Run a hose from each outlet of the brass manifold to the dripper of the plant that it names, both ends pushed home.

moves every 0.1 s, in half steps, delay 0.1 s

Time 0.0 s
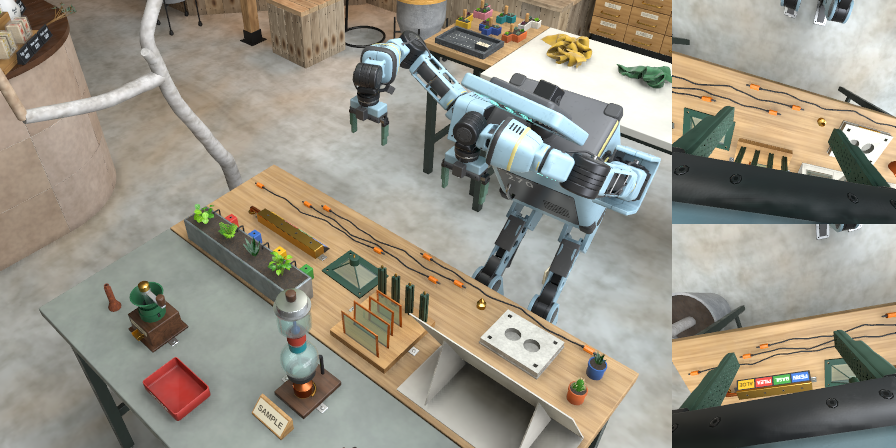C541 R509792681500600501575500434110e545751748 L572790605500600501575501434110e638751569

hold
L508502489500494500500
L523504474500484500500
L536506454498474501500
L546508443497468499500
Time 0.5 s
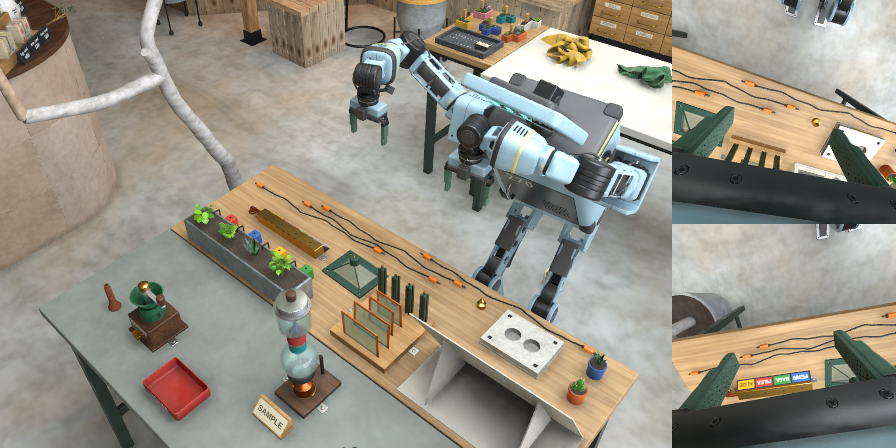C541 R509792682500600501575500434110e545751748 L575791601500600500580501441110e641751566

L552508438497464499500
L555510434497464499500e564494457
L555510434497464499500e566494462
L553508435497462499500
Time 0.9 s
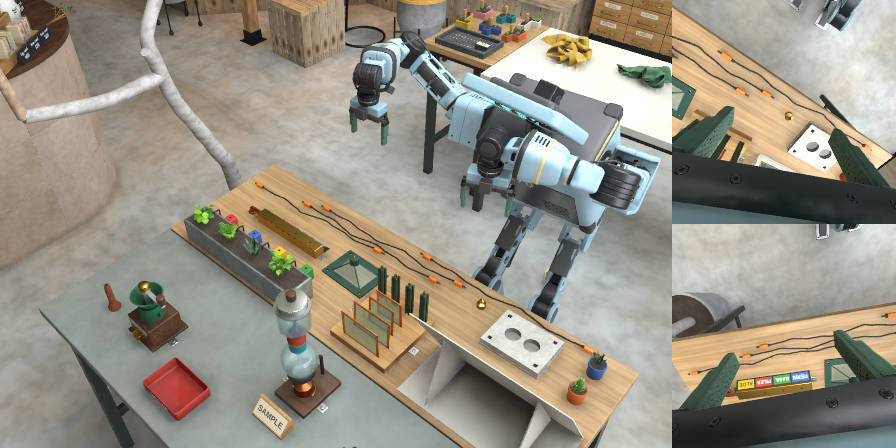C541 R509792681500600501575500434110e545751748 L585793590500600499592499460110e653750557

L553508435497462499500
L553508435497462499500
L553510435497464499500
L555510434497464499500e567502477
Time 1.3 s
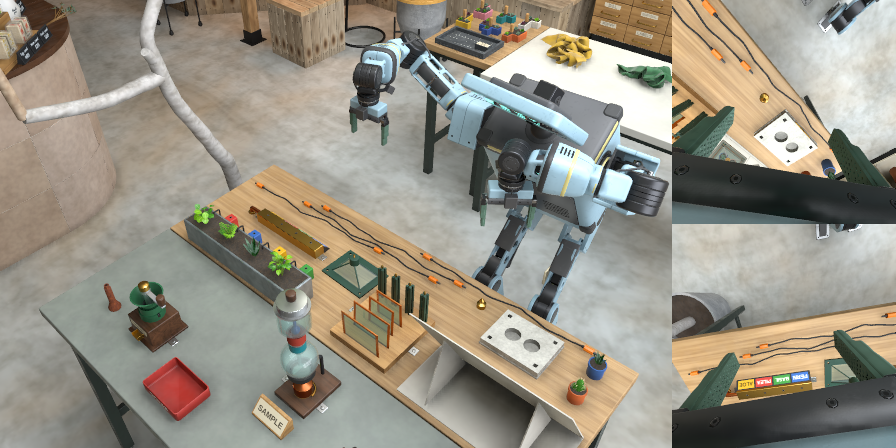C541 R509792681500600501575500434110e545751748 L598795574501600497600499491110e667751550

L555508434497462499500
L553508435497462499500
L553510435497464499500
L553510435496464500500
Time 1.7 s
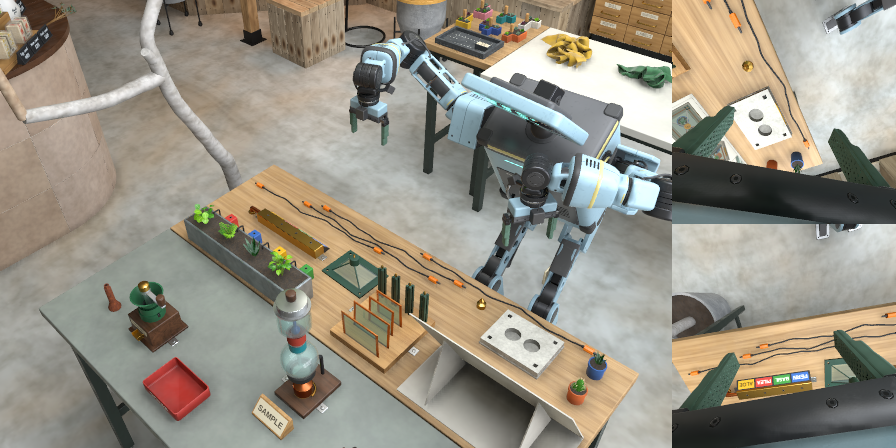C541 R509792682500600501575500434110e545751748 L610797560503600496598498519110e681753545

L553510435496462500500e559512490
L553508435497462499500e557510493
L553508435497462499500e553512495
L553510435497462499500e548516495
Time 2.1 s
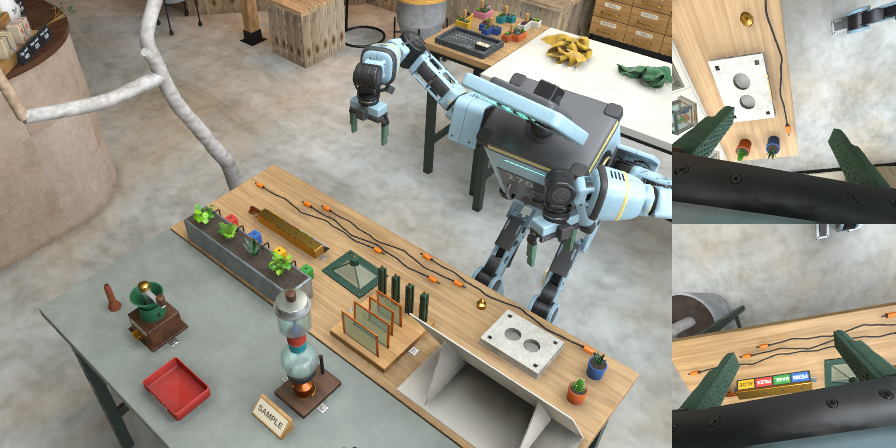C541 R509792682500600501575500434110e545751748 L622799546504600495589499545110e693756543

L552510438497464499500e547514498
L549508439496466500500e543516497
L540506453497474499500e532514498
L529504467497482499500
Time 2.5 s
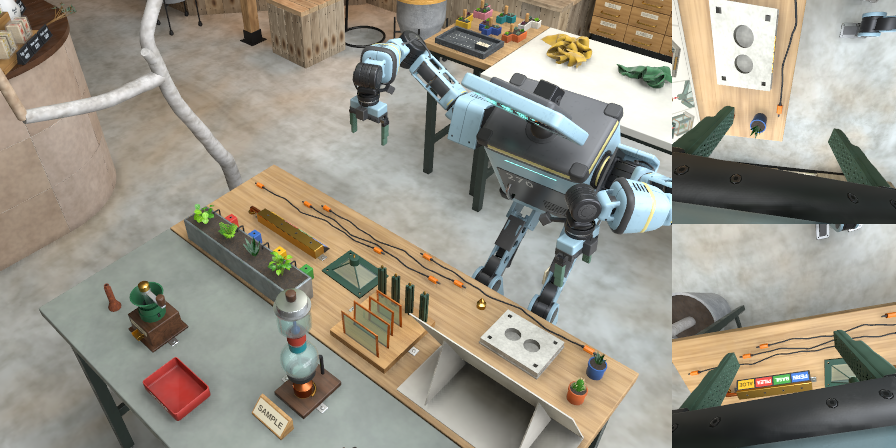C541 R509792681500600501575500434110e545751748 L632801533506600494574500567110e704759542

L516502482498490501500
L504502494500496500500
L500500500
hold
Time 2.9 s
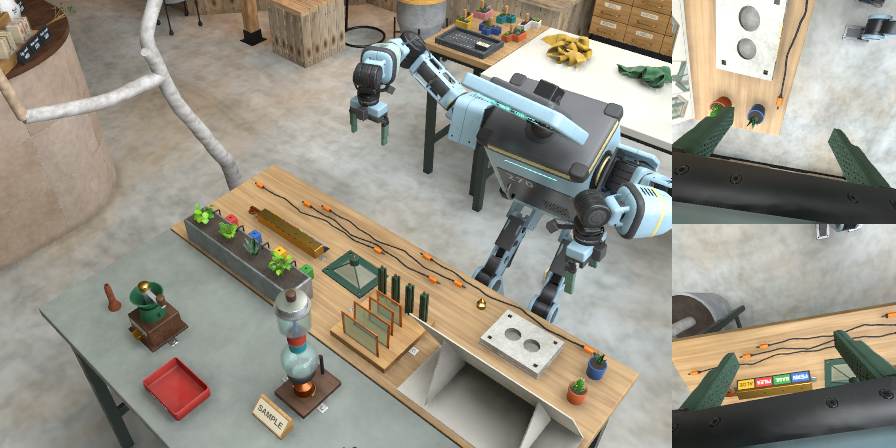C541 R509792682500600501575500434110e544751748 L635802530506600494570500572110e707761542

hold
L500500500
R499502498498500501500
R497504495496498502500
R497506493494498501500
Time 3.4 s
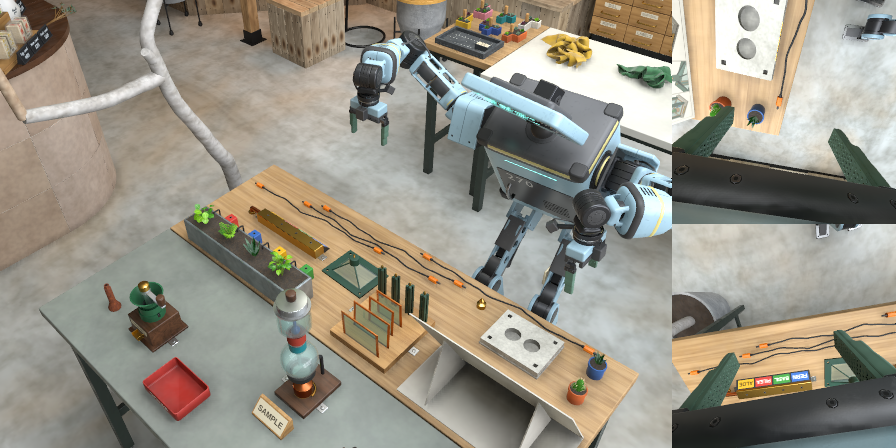C541 R509792681500600500575500434110e544751748 L635802530506600494570500571110e707761542

R493508490492498502500e500506504
R491512486490496502500e500506504
R491514482486494504500e499510507
R489514476485494505500e497514508
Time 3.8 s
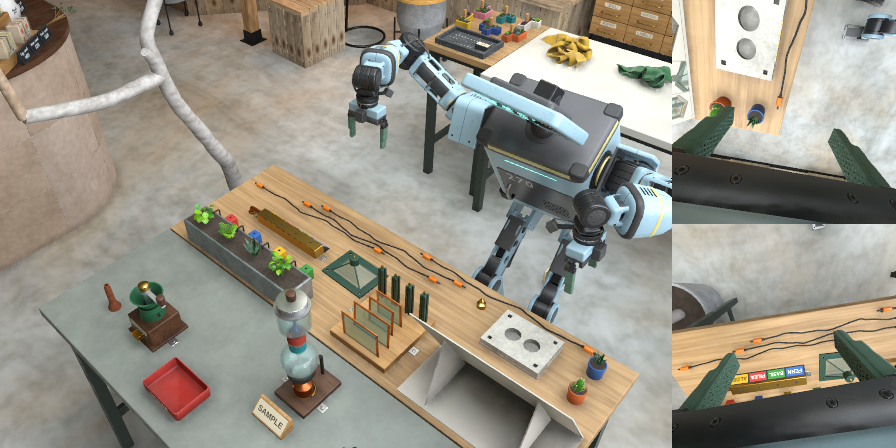C541 R507795679499600493577497436110e544753749 L635802530506600494570500571110e707761542

R488516475483494506500e495518509
R486518471480494505500e496520511
R486516467477492507500e496522511
R487516462475490507500e494526512
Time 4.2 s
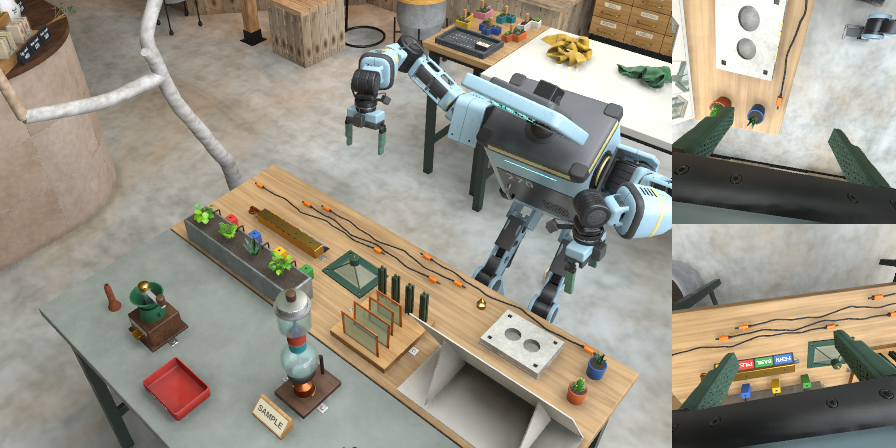C541 R505798673496598480580491441110e543756751 L635802530506600494570500571110e707761542

R487514458473490508500e493528512
R487512453472490511500e493528512
R489510448468490513500e492532511
R491508444466488512500e492534511
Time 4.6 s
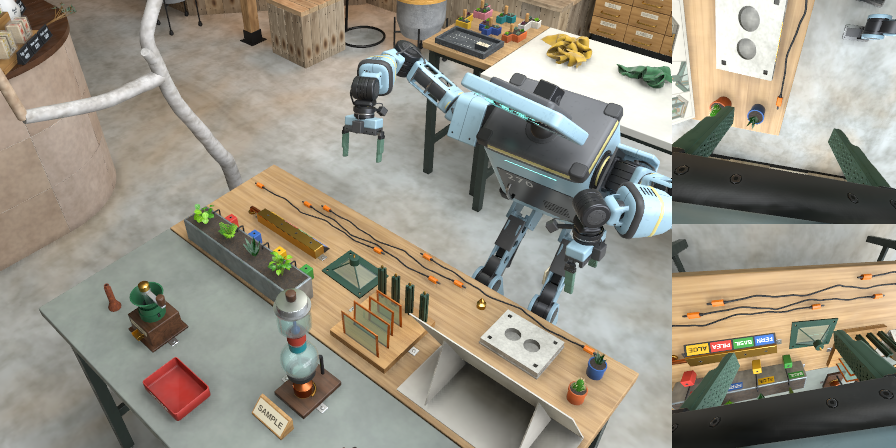C541 R502801663491591460585486450110e542762753 L635801530506600494570500571110e707761542

R492504442464486513500e491534509
R493498439465488514500e490534507
R499494436463488515500e489536505
R504486434459486517500e488540503
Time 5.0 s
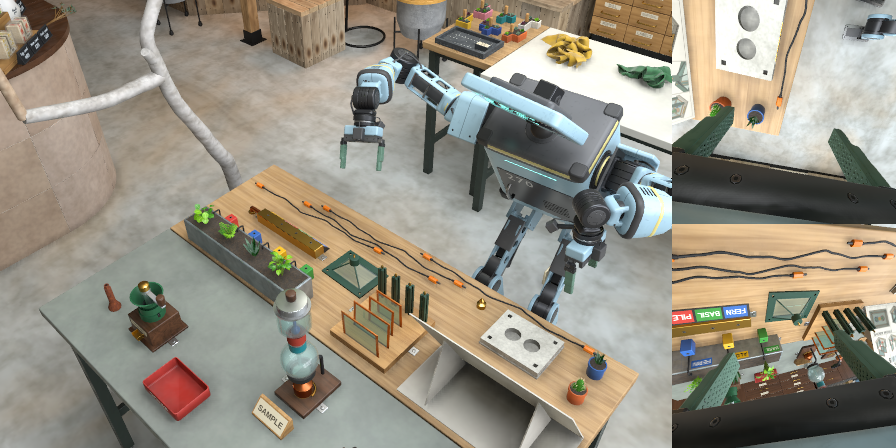C541 R501802652488579440590483460110e540769755 L635802530506600494570500571110e707761542

R508480432458486518500
R510472433456486519500
R510464433455486521500
R508454437452490525500
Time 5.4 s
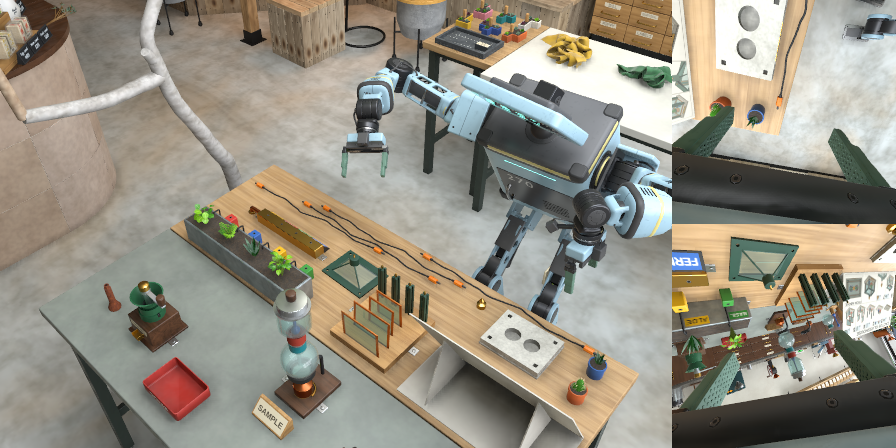C541 R503797636487551415596486477110e536778755 L635802530506600494570500571110e707761542

R500440440448492531500e478548486
R493424443446494541500e472556478
R491414449447496547500e469552468
R494412459451498550500e470548465
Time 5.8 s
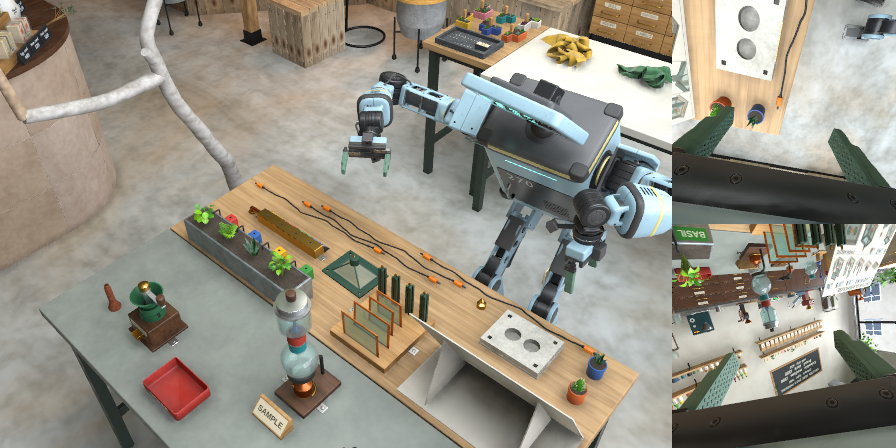C541 R503785625485517403599501485110e531788751 L635801530506600494570500571110e707761542

R502410466453498551500e470540461 Le501500502
R514414469456496552500
R529416473457494554500
R545422474459492555500
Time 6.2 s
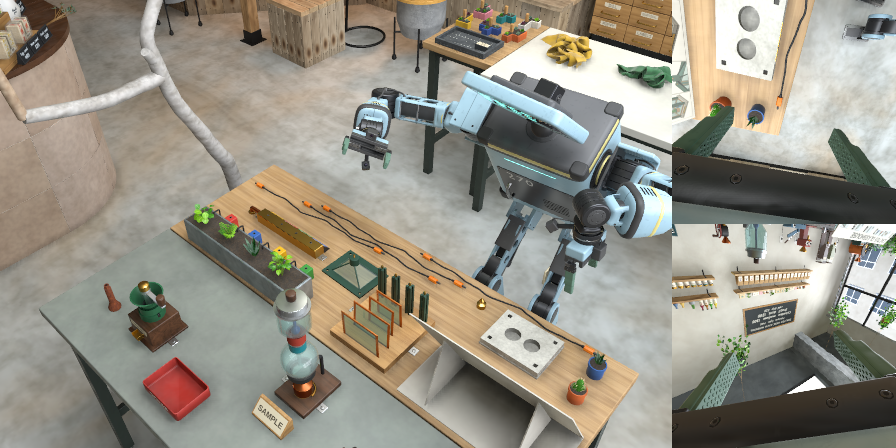C541 R504765616490473404592535481110e525798743 L635802530506600494570500571110e707760541

R564424476460488556500
R581436480461484558500
R595446482461482558500e475506441
R608458485462480560500
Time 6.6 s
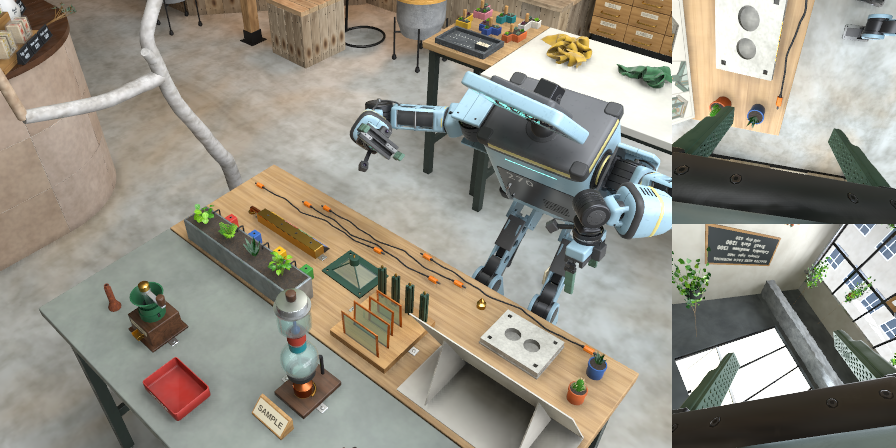C541 R519749611517447417573564474110e520802731 L635802530506600494570500571110e707761541

R618472487465478561500
R624488490468476564500
R627506493471474565500
R625520494473472564500
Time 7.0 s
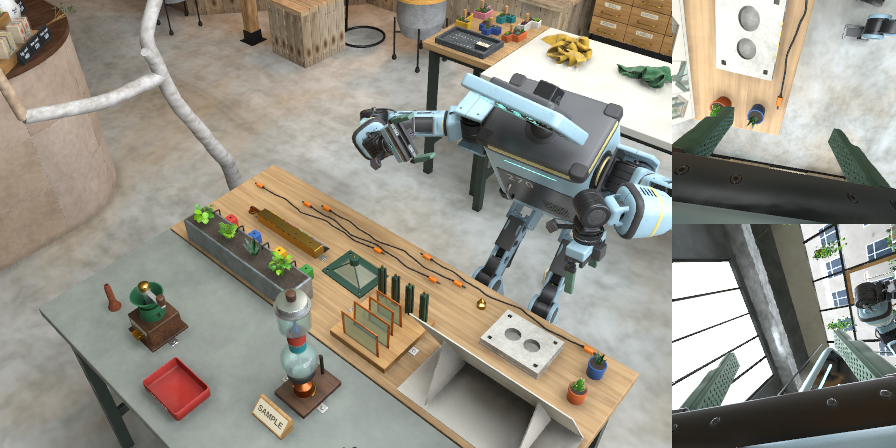C541 R544744608555445437543583465110e515802717 L635801530506600494570500571110e707761541

R620536497475472565500
R614552497479472568500
R604564500483472568500
R590574499485472567500
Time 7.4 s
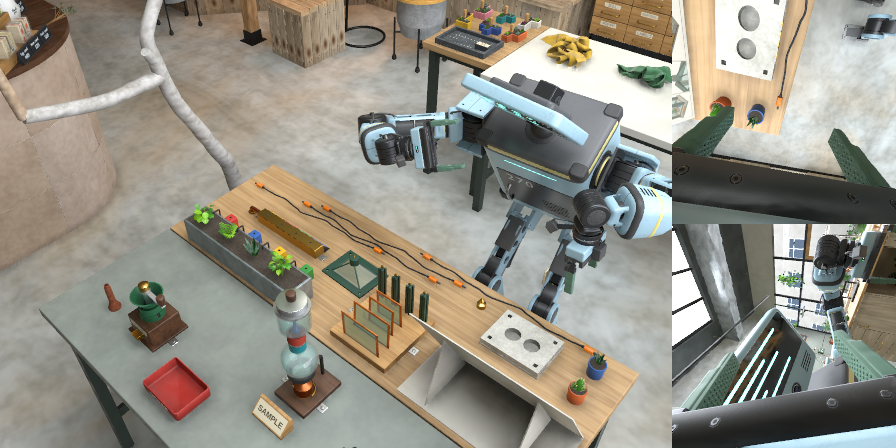C541 R570753608587471461509589455110e513798702 L635802530506600494570500571110e707761541

R575582500487472566500
R559588499490472567500e506454446
R543588497492474568500
R527586496494476567500
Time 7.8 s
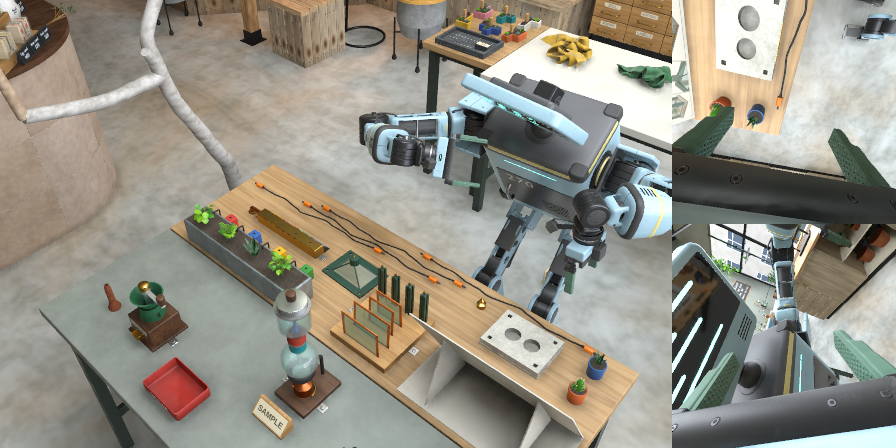C541 R585771608597514482478581445110e513790690 L635802530506600494570500571110e707761541

R513584494495480564500
R499580494499482563500
R488572493500484562500
R478562491500484560500
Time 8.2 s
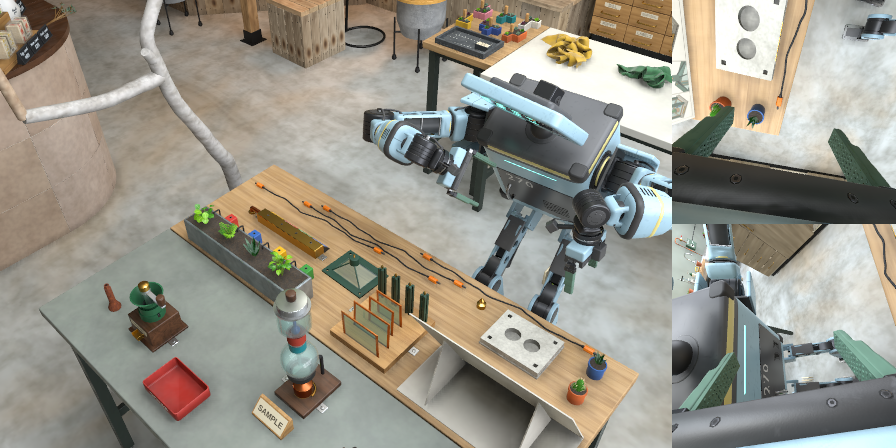C541 R587787607585553494455565438110e516780680 L635802530506600494570500571110e707761541

R469552490500486557500
R464542488501490555500
R459534488502492552500
R457526489502492547500
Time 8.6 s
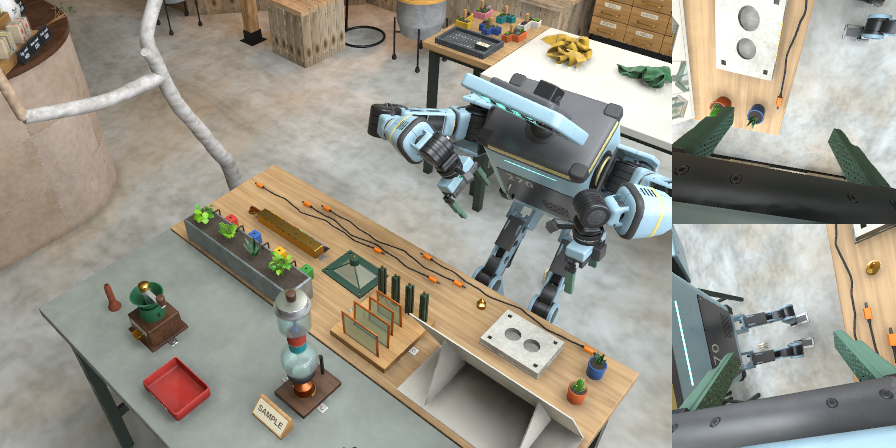C541 R580799604552585502437539433110e521771673 L635802530506600494570500571110e707761541

R457518489501494544500
R460512490502496541500e517476481
R463506491503498539500e517478481
R465502492503498534500e516480483
